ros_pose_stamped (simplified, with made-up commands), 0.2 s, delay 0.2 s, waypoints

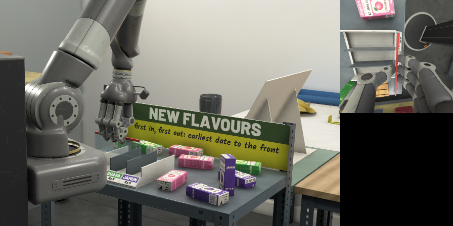R 430 289 143, -11 -3 -99, -96 -26 11, 0, tips 0 -12 175, 30 9 178, 0 10 178, -30 10 178. Base. Camera -526 -1129 560, 62 76 -20, 78 -63 3
pose: {position: {x: 0.4299, y: 0.2895, z: 0.1433}, orientation: {x: 0.793, y: -0.606, z: -0.035, w: 0.046}}
gripper: {position: 0.0000}
thumb: {thumb_x: 0.0000, thumb_y: -0.0118, thumb_z: 0.1754}
index: {index_x: 0.0303, index_y: 0.0091, index_z: 0.1779}
middle: {middle_x: 0.0000, middle_y: 0.0099, middle_z: 0.1776}
ring: {ring_x: -0.0303, ring_y: 0.0103, ring_z: 0.1777}
base: {forward: 0.0000, left: 0.0000, turn_left: 0.000}

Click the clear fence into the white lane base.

pose: {position: {x: 0.4292, y: 0.2823, z: 0.1293}, orientation: {x: 0.810, y: -0.583, z: -0.038, w: 0.052}}
thumb: {thumb_x: 0.0000, thumb_y: 0.0101, thumb_z: 0.1641}
index: {index_x: 0.0303, index_y: -0.0031, index_z: 0.1728}
middle: {middle_x: 0.0000, middle_y: -0.0007, middle_z: 0.1733}
ring: {ring_x: -0.0303, ring_y: -0.0002, ring_z: 0.1736}
base: {forward: -0.0004, left: 0.0000, turn_left: 0.000}
